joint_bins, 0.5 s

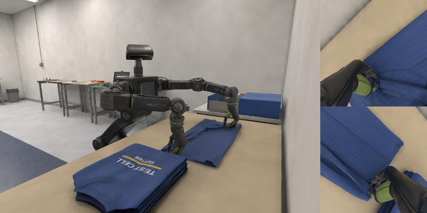R joints 90 54 -95 86 91 -87 32, 463 -314 826, -62 0 -78, 78 0 -62, 6, tips 15 37 124, 21 58 126, 4 58 125, -14 61 122, -29 62 110. L joints 92 22 -98 50 -86 81 -152, 597 188 831, -53 0 -85, -85 0 53, 5, tips 14 -39 123, 21 -57 125, 3 -60 125, -13 -61 122, -29 -63 110. Torso joints 311. Base. Camera 856 -1020 1202, -53 82 -21, 84 54 0

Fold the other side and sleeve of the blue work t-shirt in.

129 125 129 122 129 126 126 90 128 125 128 128 132 127 128 134 128 128 129 128 128 131 127 129 123 129 118 129 130 123 86 128 131 128 128 125 127 128 127 128 128 125 127 128 126 128 128 128 128 128
